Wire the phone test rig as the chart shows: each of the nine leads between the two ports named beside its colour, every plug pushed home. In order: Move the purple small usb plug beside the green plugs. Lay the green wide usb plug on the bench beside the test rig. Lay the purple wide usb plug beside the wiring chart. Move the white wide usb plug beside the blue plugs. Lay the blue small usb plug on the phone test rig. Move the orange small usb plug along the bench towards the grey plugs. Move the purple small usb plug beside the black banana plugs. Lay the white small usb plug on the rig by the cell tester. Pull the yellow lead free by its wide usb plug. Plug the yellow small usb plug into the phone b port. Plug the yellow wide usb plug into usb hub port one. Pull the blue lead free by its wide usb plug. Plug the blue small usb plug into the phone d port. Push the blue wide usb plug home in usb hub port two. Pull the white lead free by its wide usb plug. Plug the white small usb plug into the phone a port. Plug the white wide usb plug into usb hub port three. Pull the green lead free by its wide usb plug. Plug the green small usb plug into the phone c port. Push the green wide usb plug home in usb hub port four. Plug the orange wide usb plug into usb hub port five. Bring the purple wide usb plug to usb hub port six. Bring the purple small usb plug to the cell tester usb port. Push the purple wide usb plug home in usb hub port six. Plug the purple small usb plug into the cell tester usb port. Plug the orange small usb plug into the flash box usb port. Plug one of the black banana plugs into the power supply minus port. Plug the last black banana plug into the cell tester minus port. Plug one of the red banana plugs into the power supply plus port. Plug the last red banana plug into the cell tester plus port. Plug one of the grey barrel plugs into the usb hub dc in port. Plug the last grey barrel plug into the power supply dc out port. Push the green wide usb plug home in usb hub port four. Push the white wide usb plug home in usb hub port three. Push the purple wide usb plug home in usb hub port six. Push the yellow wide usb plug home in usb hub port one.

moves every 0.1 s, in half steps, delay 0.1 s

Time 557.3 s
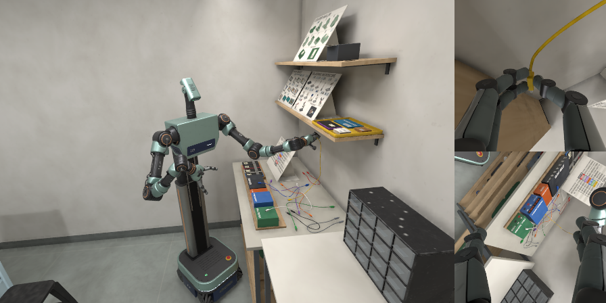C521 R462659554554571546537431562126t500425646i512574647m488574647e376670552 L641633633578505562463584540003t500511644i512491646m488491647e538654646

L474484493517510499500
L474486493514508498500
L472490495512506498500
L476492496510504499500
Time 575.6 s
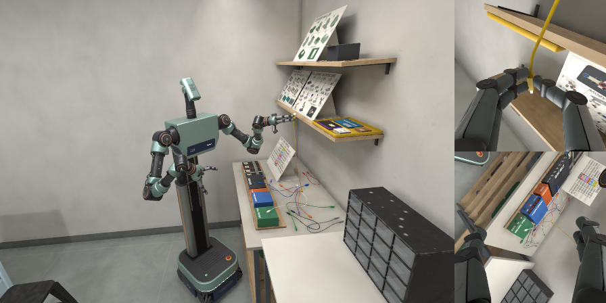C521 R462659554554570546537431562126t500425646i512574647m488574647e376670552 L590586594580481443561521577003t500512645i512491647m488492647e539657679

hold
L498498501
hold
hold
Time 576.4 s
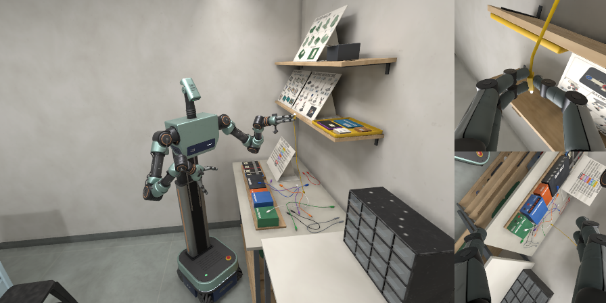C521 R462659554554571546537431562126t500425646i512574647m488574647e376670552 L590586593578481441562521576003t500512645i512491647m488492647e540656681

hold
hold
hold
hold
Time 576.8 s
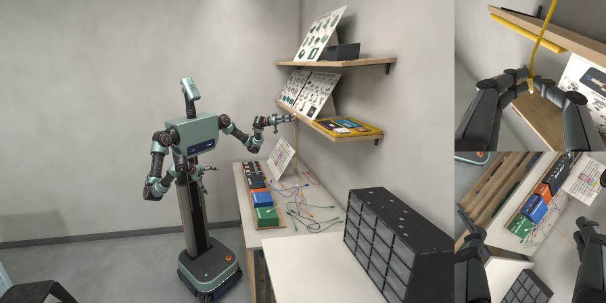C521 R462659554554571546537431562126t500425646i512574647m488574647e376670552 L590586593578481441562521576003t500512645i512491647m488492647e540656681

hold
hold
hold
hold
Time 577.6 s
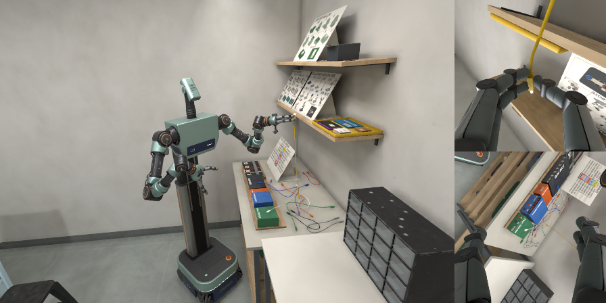C521 R462659554554571546537431562126t500425646i512574647m488574647e376670552 L590586593578481441562521576003t500512645i512491647m488492647e540656681

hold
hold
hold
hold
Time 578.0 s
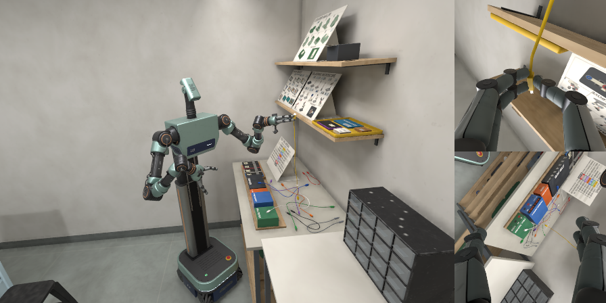C521 R462659554554571546537431562126t500425646i512574647m488574647e376670552 L590586593578481441562521576003t500512645i512491647m488492647e540656681

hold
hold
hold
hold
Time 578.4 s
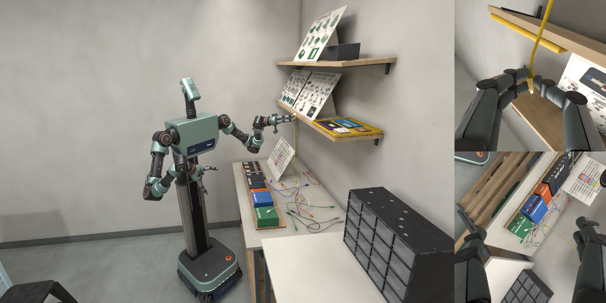C521 R462659554554571546537431562126t500425646i512574647m488574647e376670552 L590586593578481441562521576003t500512645i512491647m488492647e540656681

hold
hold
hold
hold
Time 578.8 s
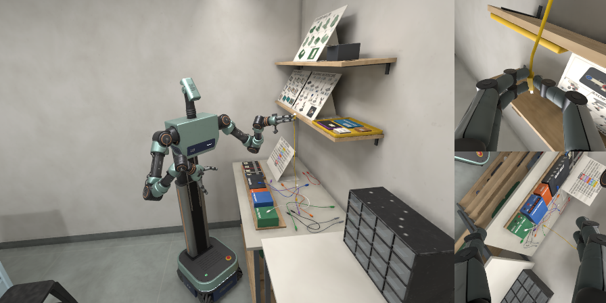C521 R462659554554571546537431562126t500425646i512574647m488574647e376670552 L590586593578481441562521576003t500512645i512491647m488492647e540656681

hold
R497498500500502500500 L494492499498502501500
R497498497501504502500 L491488495
R501496494501508502500 L487482490496504501500
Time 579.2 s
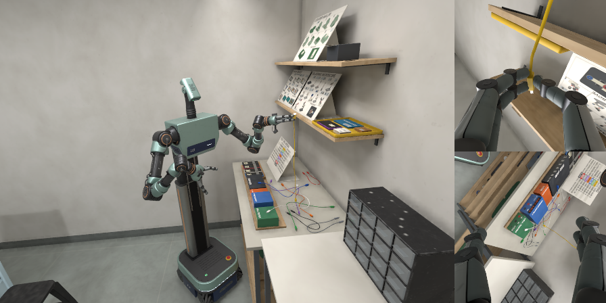C521 R461659554554571546538431562126t500425646i512574647m488574647e376670552 L589585593578481441562522575003t500512645i512491647m488492647e540656680

R501496492501510502500 L486478486494506502500
R501496489503512503500 L483472483494510505500
R500494487502514506500 L478466480494512505500
R500494484502518506500 L475462474494512505500
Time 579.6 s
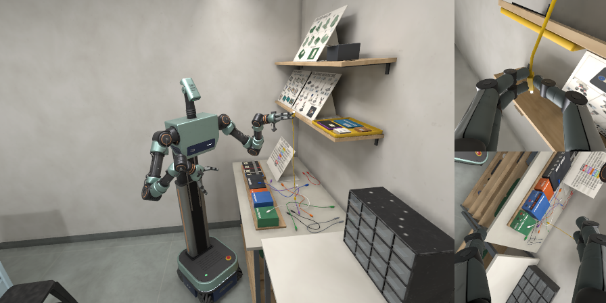C521 R462658551556571543544431558126t500425646i512574647m488574647e375669551 L587581589576481437566526571003t500512645i512491647m488492647e540657672

R500494482502520506500 L474458469494514505500
R499492477504522505500 L471454465495516504500
R500490474504524505500 L468450462494520502500
R498490473502528506500 L463442455494522502500
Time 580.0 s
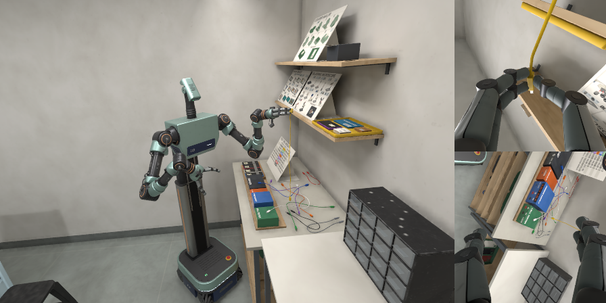C521 R463657547558573536555432549126t500425646i512574647m488574647e373667548 L581572582569480430572531562003t500512645i512491647m488492647e539656657

R497490471502530506500 L463440453497522503500
R496488467504532507500 L458436446498526501500
R495486463504536507500 L457432442499528498500
R495486463505536506500 L456432441500528497500
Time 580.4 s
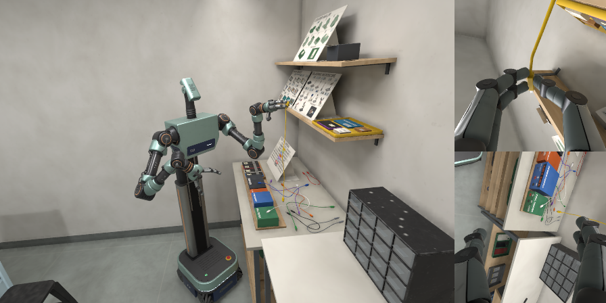C521 R462655539561575524568434533126t500425646i512574647m488574647e369663544 L573559570556480420581534548003t500512645i512491647m488492647e538649638

R492488462504536505500 L453430440502528496500
R489488462504538505500 L452430439503528495500
R488486461504538505500 L451432442505528493500
R487486459504538505500 L450432440506528495500
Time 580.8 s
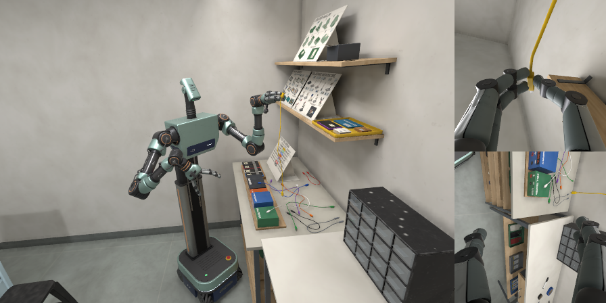C521 R461653530563577509577437511126t500425646i512574647m488574647e364657540 L563545556538480410590530531003t500512645i512491647m488492647e535637621

R487488459505536503500 L451434442508526494500t500487494i500511495m500511495
R484488459505536503500 L450434440506526492500m500510495
R483488457504538502500 L449436441506524492500t500486494i500512495m500512495
R483488457504538502500 L449436441508522491500t500484492i500513494m500513494
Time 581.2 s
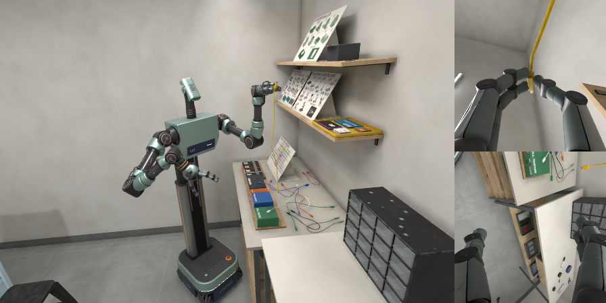C521 R458650521561579496578439488126t500425646i512574647m488574647e359650536 L552532542519483403596525515003t500512645i512491646m488492646e532621610

R480488457504538502500 L446434441508522491500t500482491i500515493m500514493
R479490455504536502500 L445438444509522492500
R477490454504536502500 L445438444511520491500
R477490457504534499500 L448440447509516490500
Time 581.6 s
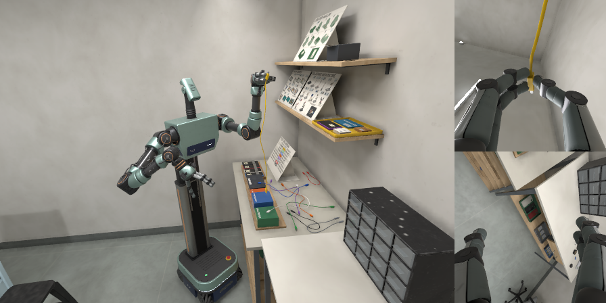C521 R454649510557580483573441465126t500425646i512574647m488574647e354643533 L540519529503490401598518501003t500511645i512491646m488492646e528604604

R477490460504534499500 L449444451508514491500
R476492465503530500500 L454450460506510492500
R479490468503526500500 L456454466505508491500
R481492471502524499500 L460456471505506491500
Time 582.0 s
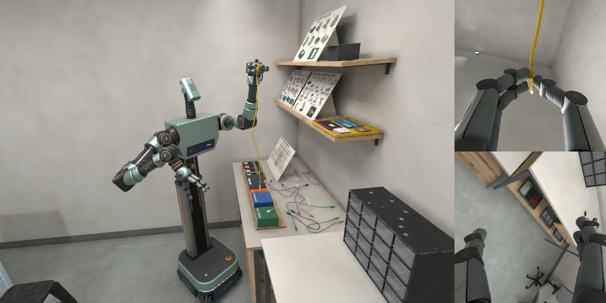C521 R449647501552581472562442447126t500425646i512574647m488574647e350637532 L530508518493496400599511492003t500511645i512491646m488492646e522586602

R484494474502522499500 L464462478505504491500
R484494477502520499500 L466464484504502492500t500488495i500511496m500510496
R485494482502516499500 L469470487502500493500i500510496
R487494485500514500500 L474474491501498492500
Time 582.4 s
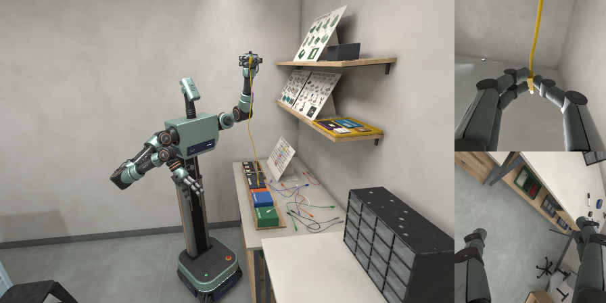C521 R446646495548581466552442437126t500425646i512574647m488574647e348633531 L522501512490500401599505490003t500512645i512491647m488492646e516573603

R490496488501512502500 L479476494501500492500
R491496492500508500500 L486482499501500494500
R493498495500506500500 L491488502
L493492504
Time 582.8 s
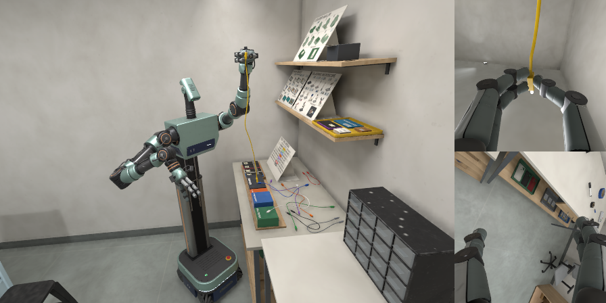C521 R444646491545581463548443433126t500425646i512574647m488574647e348632531 L518497510490502400600500490003t500512645i512491647m488492646e512566604

L497496505
hold
hold
hold
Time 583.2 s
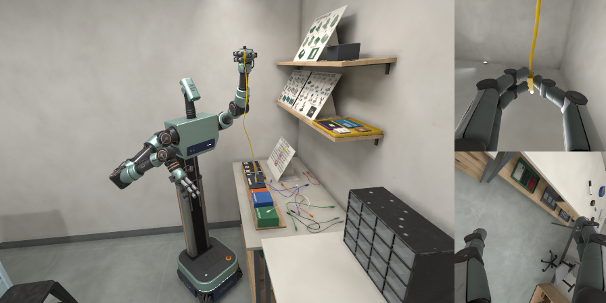C521 R444646491545581463547443433126t500425646i512574647m488574647e348632531 L517496510490501400600500490003t500512645i512491647m488492646e512565604

hold
L501498507
R498496507 L503498510
hold
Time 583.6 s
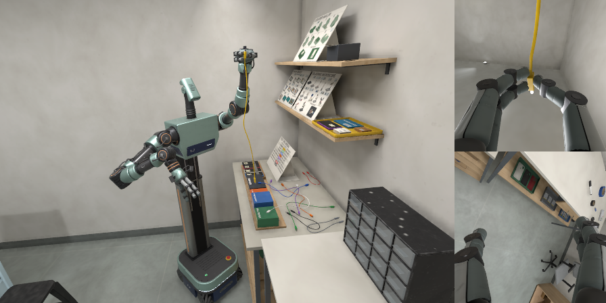C521 R444646491545581463547443433126t500425646i512574647m488574647e348632531 L517496510490501400600500490003t500512645i512491647m488492646e512565604

hold
hold
R500498503
hold
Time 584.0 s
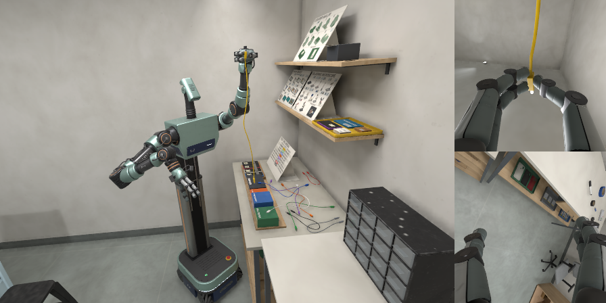C521 R444646491545581463547443433126t500425646i512574647m488574647e348632531 L517496510490501400600500490003t500512645i512491647m488492646e512565604

hold
hold
B500500501
B498501504
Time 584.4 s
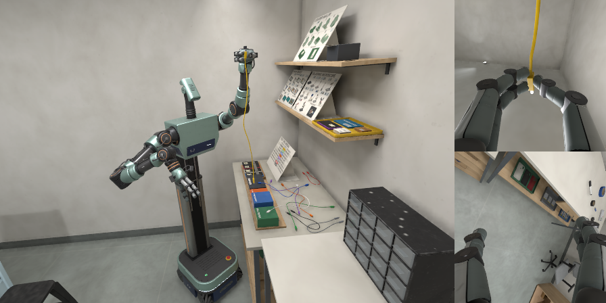C521 R444646491545581463547443433126t500425646i512574647m488574647e348632531 L517496510490501400600500490003t500512645i512491647m488492646e512565604

B496502511
B493503518
B490504525
B487506531
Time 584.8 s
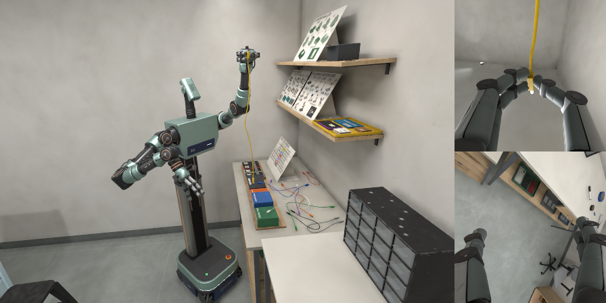C521 R449646494546581464550443434126t500425646i512574647m488574647e351632530 L522496515494501400600500494003t500512645i512491647m488492646e513565609

B485507539
B483507545
B480508551
B477510557
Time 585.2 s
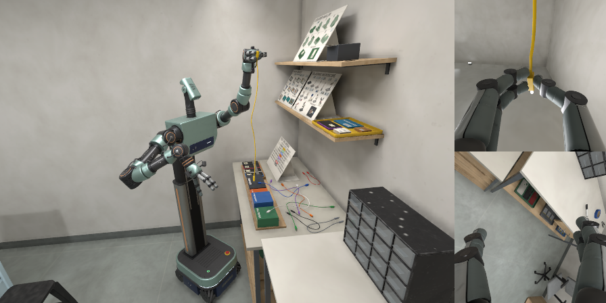C521 R464646505550581470557443441126t500425646i512574647m488574647e362632529 L534496535506501400600500506003t500512645i512491647m488492646e514566624

B476510561
B474511568
B472511572
B470512574
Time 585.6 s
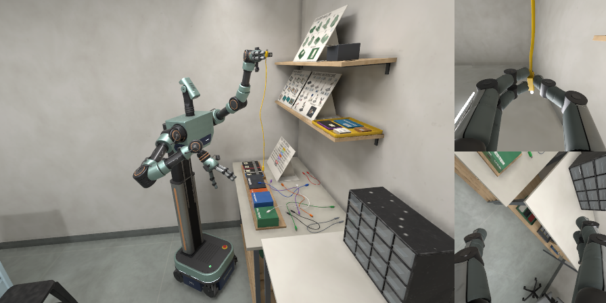C521 R485646525555581480567443452126t500425646i512574647m488574647e379632530 L548496568524501403597500524003t500512645i512491647m488492646e512565651

B468512580
B468513582
B468512583
B466513585
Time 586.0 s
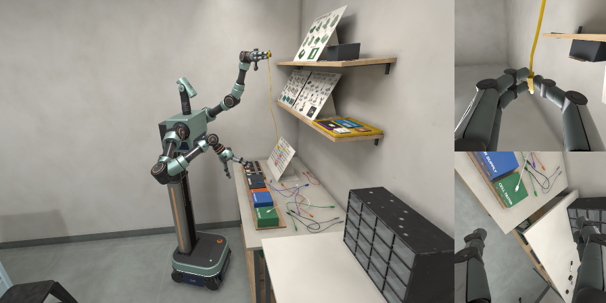C521 R506646556558581493576443469126t500425646i512574647m488574647e401632535 L557496612546501411589500546003t500512645i512491647m488492646e502565683

L497498503 B466513586
B465514589
B465513588
B465513586
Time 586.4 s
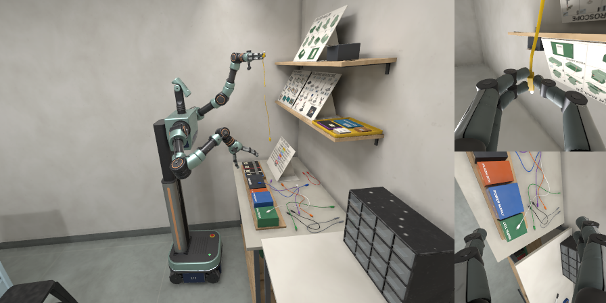C521 R519646593558581508582443489126t500425646i512574647m488574647e423632547 L555496660567501426574500567003t500512645i512491647m488492646e484565715

B466513586
B467513585
B468513581
B469512578
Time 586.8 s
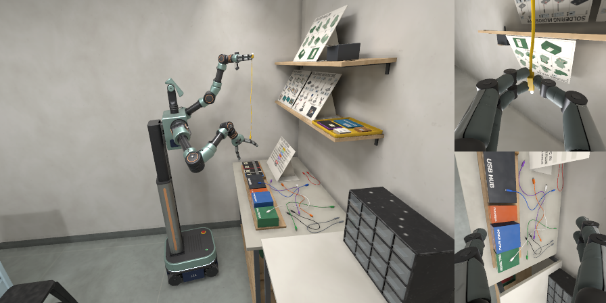C521 R522646632554581522582443510126t500425646i512574647m488574647e441632563 L540496705583501445555500583003t500512645i512491647m488492646e458565742

B470512576
B471511573
B473511567
B475510563
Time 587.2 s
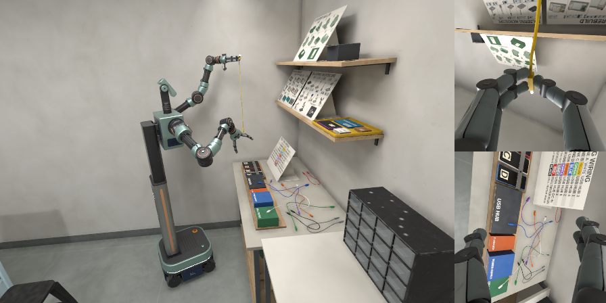C521 R518646665548581533578443528126t500425646i512574647m488574647e453632581 L519496741593501464536500593003t500512645i512491647m488492646e430565759

B478509557
B480508553
B482508546
B485507539
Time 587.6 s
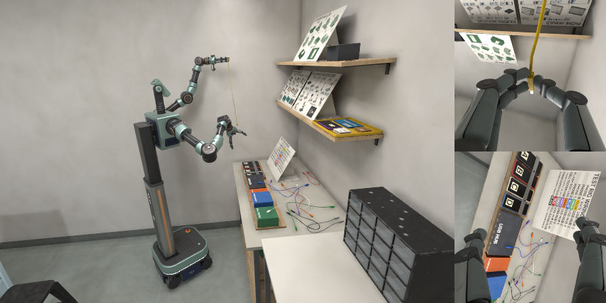C521 R509646689542581540572443540126t500425646i512574647m488574647e460632597 L498496764598501480520500598003t500512645i512491647m488492646e406565768

B487506533
B490504526
B493503519
B495502512
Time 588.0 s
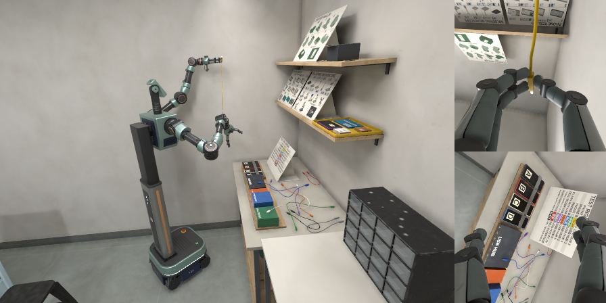C521 R503646702538581544568443546126t500425646i512574647m488574647e462632606 L485496776599501489511500599003t500512645i512491647m488492646e392565771

hold
hold
hold
hold
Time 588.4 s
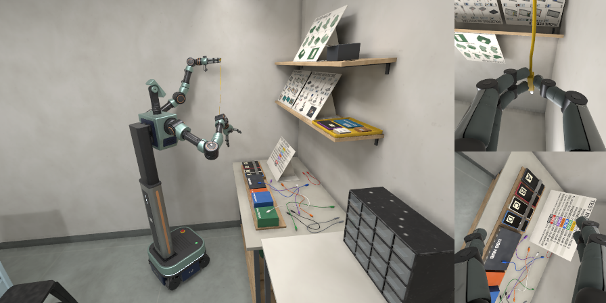C521 R502646704537581545567443547126t500425646i512574647m488574647e462633608 L483496777600501490510500600003t500512645i512491647m488492646e389565772

hold
hold
hold
hold
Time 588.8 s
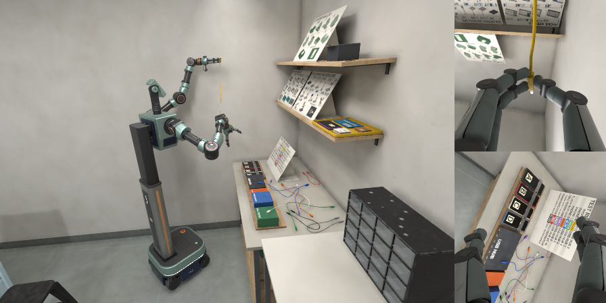C521 R502646704537581545567443547126t500425646i512574647m488574647e462632608 L483496777600501490510500600003t500512645i512491647m488492646e389565772

hold
hold
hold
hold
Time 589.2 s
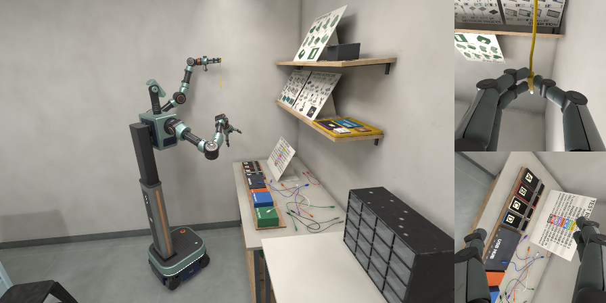C521 R502646703537581545567443547126t500425646i512574647m488574647e462632608 L483496777600501490510500600003t500512645i512491647m488492646e389565772

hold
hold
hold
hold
